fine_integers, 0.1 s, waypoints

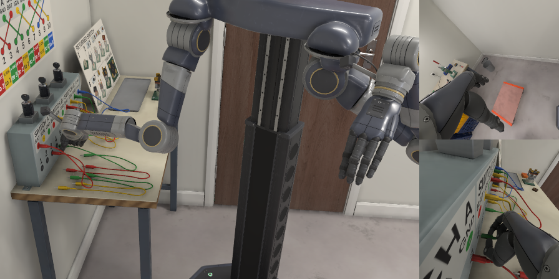R 247 -625 43, 19 -42 -89, -91 -41 0, 0, tips 15 35 106, 19 56 108, 6 45 63, -10 43 56, -22 42 51. L 266 368 405, 0 0 -100, -100 0 0, 96, tips 15 12 123, 21 -106 124, 4 -106 125, -13 -107 122, -28 -104 102. Base. Camera 1074 550 885, -72 -48 -50, -58 81 5
24694,-62484,4308,23719,-15303,5764,39,1548,3500,10598,1858,5591,10773,616,4487,6256,-996,4287,5585,-2186,4177,5089,26565,36824,40523,22191,-22193,2,9600,1502,1200,12308,2110,-10567,12423,399,-10620,12530,-1255,-10690,12154,-2816,-10437,10222,0,0,0

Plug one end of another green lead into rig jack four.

25021,-63001,4232,23727,-15287,5837,0,1887,4756,9918,2157,4481,10070,616,4491,6252,-1008,4313,5572,-2149,4177,5083,26593,36683,40559,22200,-22208,-1,9600,1502,1201,12308,2111,-10567,12423,399,-10621,12530,-1255,-10690,12154,-2816,-10437,10222,18,-38,7
